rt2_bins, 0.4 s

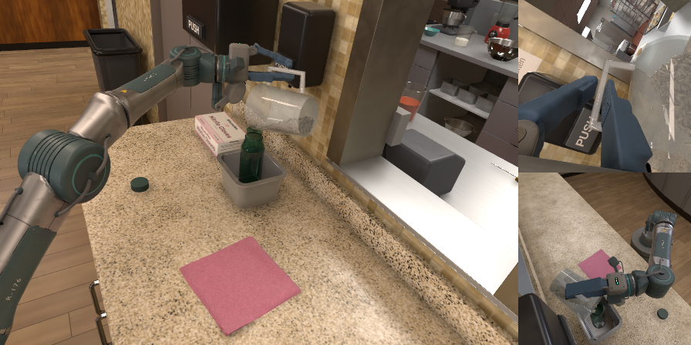R 803 332 373, 91 -41 -1, -10 -20 -98, 13. Camera 304 -372 668, 44 69 -57, 87 -48 9

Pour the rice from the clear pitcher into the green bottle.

0 93 110 132 157 63 141 255
